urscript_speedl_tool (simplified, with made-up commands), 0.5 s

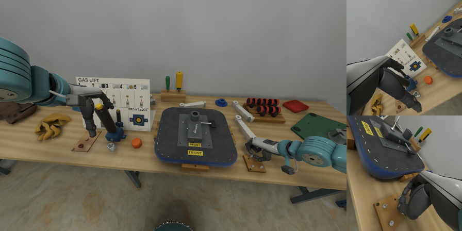R 371 510 264, 0 100 0, -41 0 91, 0, tips 18 34 106, 19 55 108, 6 43 67. L -222 256 255, 0 100 0, -1 0 -100, 96, tips 15 12 123, 21 -106 124, 4 -106 125. Base. Camera 1336, 0 69 72, 100 0 0

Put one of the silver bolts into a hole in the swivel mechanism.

right: speedl(in_tool([0.020, 0.040, -0.221, -0.01, 0.00, 0.20]), a=5)
right: rq_move(254)
right: set_thumb([0.000, 0.000, 0.000])
right: set_index([0.000, 0.000, 0.000])
right: set_middle([0.000, 0.000, 0.000])
left: speedl(in_tool([0.000, 0.000, 0.000, 0.00, 0.00, 0.00]), a=5)
left: rq_move(0)
left: set_thumb([0.000, 0.000, 0.000])
left: set_index([0.000, 0.000, 0.000])
left: set_middle([0.000, 0.000, 0.000])
set_base([0.000, 0.000, 0.000])
